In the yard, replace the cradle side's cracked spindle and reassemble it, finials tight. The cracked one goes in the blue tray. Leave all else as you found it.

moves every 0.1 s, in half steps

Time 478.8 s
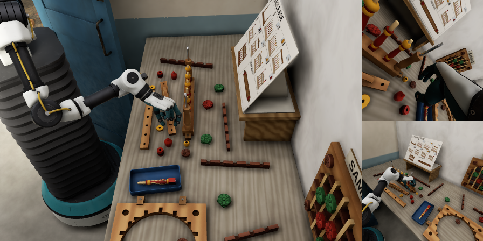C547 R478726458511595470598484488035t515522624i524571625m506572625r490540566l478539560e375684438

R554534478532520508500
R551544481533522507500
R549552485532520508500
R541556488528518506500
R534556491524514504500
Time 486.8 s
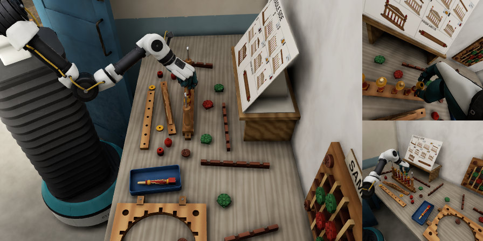C547 R494711498502600508594501466018t515530625i524564626m506562625r490542559l479540554e398690478

R497502502502500499500
R498504501
R498504501
R497504500
R497504500
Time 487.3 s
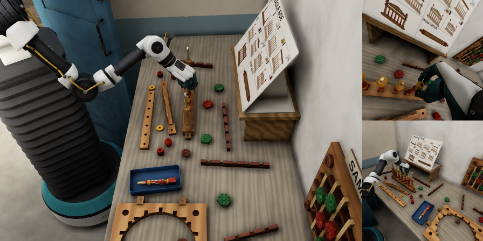C547 R494713498502600508594501466018t515530625i524564626m506562625r490542559l479540554e397691478

R497506500t500507498m500499500l500500499
R497508502
R497508502
R498508501
R497508500
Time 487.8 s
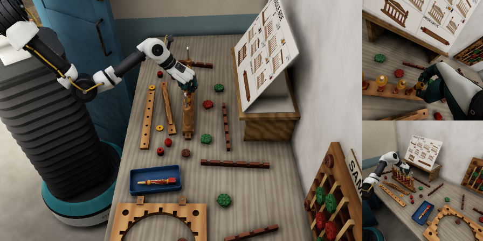C547 R494716498502600508594501466018t515530624i524564626m506563625r490542559l478540553e396691478

R496508501
R497508502
R498508501
R498508501
R498508501
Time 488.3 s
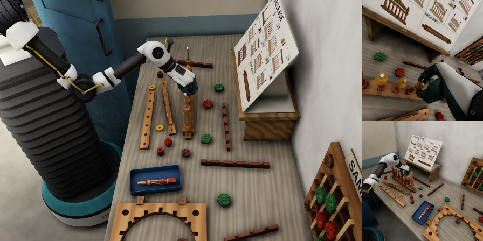C547 R494719498502600508594501466018t515530624i524564626m506563625r490542559l478540553e396692478

R497506502
hold
hold
hold
Rt501503500i500498500m500499500
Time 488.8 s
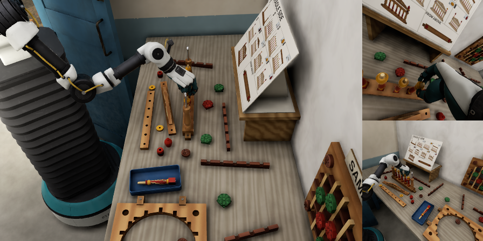C547 R494720498502600508594501466018t515530624i524564626m506563625r490542559l478540553e395692478

Rt500499500i500499500m500499500
Rt500498500i500502500m500502500
Rt500496500i500504500m500505500
Rt500492500i500509500m500510500r500500502l500500502
Rt500493500m500508500r500498503l501498503
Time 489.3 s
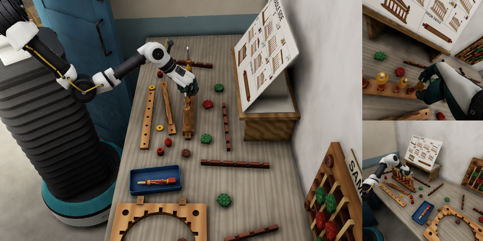C547 R494720498502600508594501466031t515524625i524570626m506570626r490542560l478540554e395692478

Rt500496500i500504500r500498503
Rm500501500r500498503l501499503
Rr500500502l500500502
Rr500500502
R498488501r500500502l500500502
R498472501
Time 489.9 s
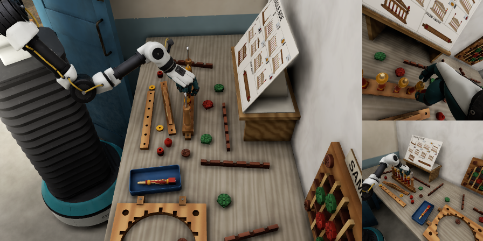C547 R494719498502600508594501466036t514522625i524572626m506572626r490540565l479539559e395692478

R498452501r500501502
R498436501
R497436500
R497444500
R498464501
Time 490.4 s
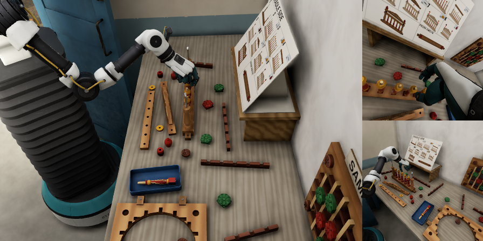C547 R494705498503600508594500466036t514522625i524572626m506572626r491541566l479539559e399689477

R498482501
hold
hold
hold
R480502500500494500500t501494500i500505500m500505500
R459508499497490500500
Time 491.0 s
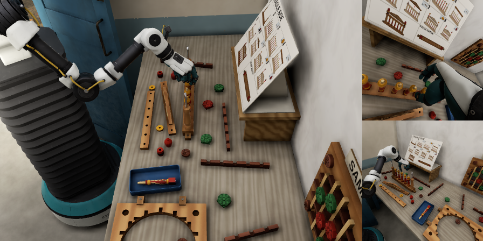C547 R492705498502600508595501468040t515519625i524575626m506575626r491541566l479539559e399689476

R434520496496486501500
R415530495496482501500t500498500
R401546494496482501500
R401556494496486501500
R405570493496490501500
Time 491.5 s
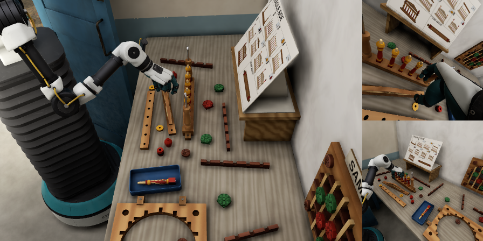C547 R470717496501600504598500481046t515516625i524577626m506577626r491541566l479539559e381696464

R414578494496490501500
R421586496496488501500
R428588498496486501500
R439584500497484502500
R454572500498486501500
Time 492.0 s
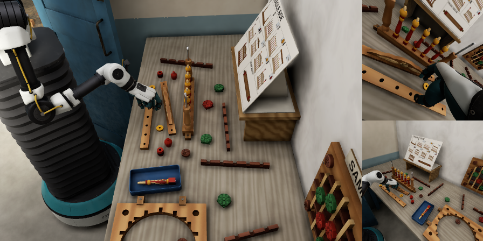C547 R453737494500600501600500491046t515516625i524577626m506577626r491541566l479539559e357699459

R473556501498490501500
R488540501
R500518503
hold
hold
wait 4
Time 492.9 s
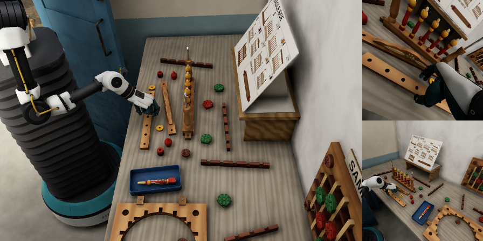C547 R449746494500600500600500496046t515516625i524577626m506577626r491541566l479539559e352700460

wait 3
R501498502
hold
hold
R500498503
hold
R500506503
R498520501500496500500
R497530500
R497532500
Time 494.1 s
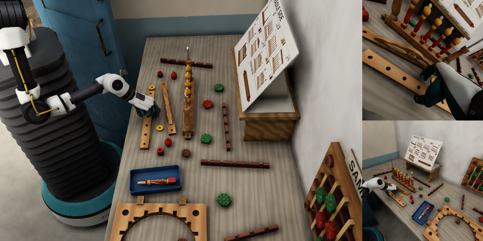C547 R449750494500600500600500498046t515516625i524577626m506577626r491541566l479539559e352700461

R498524501499498498500
hold
R500500503500500500500
hold
Ri500500499
Rt500506500i500493500m500494500
